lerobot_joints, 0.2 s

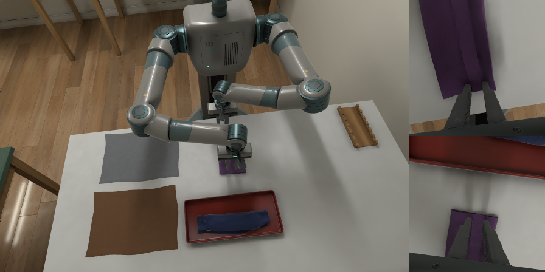R joints 91 18 -92 95 -89 90 -101, 600 -25 915, 0 -3 -100, -3 -100 3, 24. L joints 97 8 -103 129 87 -76 118, 366 -32 880, 0 0 -100, -3 -100 0, 24. Torso joints 664. Base. Camera 1036 -133 1934, -51 1 -86, 11 99 -6
{"right_j1.pos": 91.5, "right_j2.pos": 17.6, "right_j3.pos": -92.4, "right_j4.pos": 94.8, "right_j5.pos": -89.4, "right_j6.pos": 89.6, "right_j7.pos": -101.0, "right_grip.pos": 18, "left_j1.pos": 96.9, "left_j2.pos": 8.0, "left_j3.pos": -103.5, "left_j4.pos": 128.5, "left_j5.pos": 87.5, "left_j6.pos": -76.0, "left_j7.pos": 118.1, "left_grip.pos": 18, "t1.pos": 663.6, "forward.pos": 0.0, "left.pos": 0.0, "turn_left.pos": 0.0}

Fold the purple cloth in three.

{"right_j1.pos": 91.5, "right_j2.pos": 17.6, "right_j3.pos": -92.4, "right_j4.pos": 94.8, "right_j5.pos": -89.4, "right_j6.pos": 89.6, "right_j7.pos": -101.0, "right_grip.pos": 18, "left_j1.pos": 97.2, "left_j2.pos": 7.1, "left_j3.pos": -103.6, "left_j4.pos": 128.0, "left_j5.pos": 88.1, "left_j6.pos": -76.5, "left_j7.pos": 118.3, "left_grip.pos": 14, "t1.pos": 663.5, "forward.pos": 0.0, "left.pos": -0.1, "turn_left.pos": 0.0}
